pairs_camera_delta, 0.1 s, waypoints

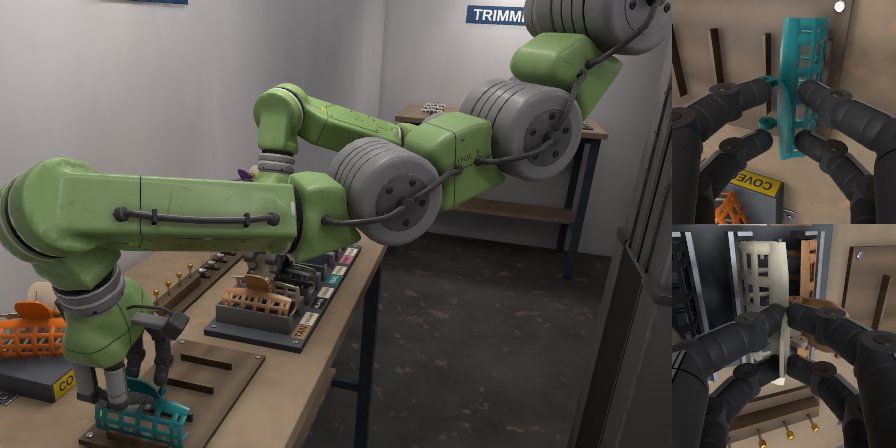R -117 65 899, -12 99 2, -20 -1 -98, 0, tips 18 -5 146, 18 8 146, -18 7 146, -18 -6 146. L -225 183 621, 5 77 64, -26 63 -73, 15, tips 19 15 147, 18 -16 147, -18 -15 147, -18 15 147. Base. Camera 1333, 4 -94 -35

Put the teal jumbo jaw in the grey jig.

R: position x=+0 y=+9 z=+6 rotation rx=+0.1 ry=+0.4 rz=+0.7 thumb thumb_x=+0 thumb_y=+17 thumb_z=-9 index index_x=+0 index_y=-24 index_z=-13 middle middle_x=+0 middle_y=-22 middle_z=-11 ring ring_x=+0 ring_y=+21 ring_z=-11 | L: position x=+0 y=-1 z=-1 rotation rx=+0.1 ry=+0.0 rz=+0.0 grip=+1 thumb thumb_x=+0 thumb_y=-1 thumb_z=+0 index index_x=+0 index_y=+0 index_z=+0 middle middle_x=+0 middle_y=-1 middle_z=-1 ring ring_x=+0 ring_y=-1 ring_z=+0 | base forward=+0 left=+0 turn_left=+0.0
